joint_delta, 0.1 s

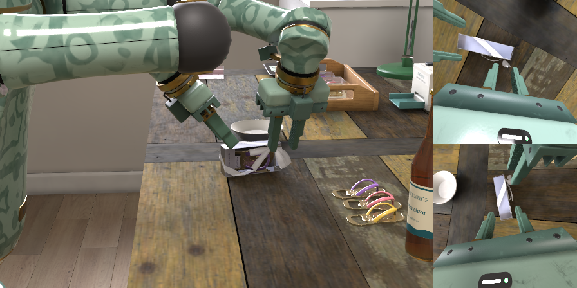R joints 111 -1 -101 108 -158 99 69, 496 107 832, 58 17 -80, 27 -96 -1, 44. L joints 109 8 -97 67 -138 130 117, 596 96 822, -10 33 -94, 96 27 -1, 28. Torso joints 165. Camera 423 -1090 1196, 5 95 -30, 100 -5 -1

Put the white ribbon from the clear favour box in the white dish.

R507493465498512462542500 L485503501504495488506500
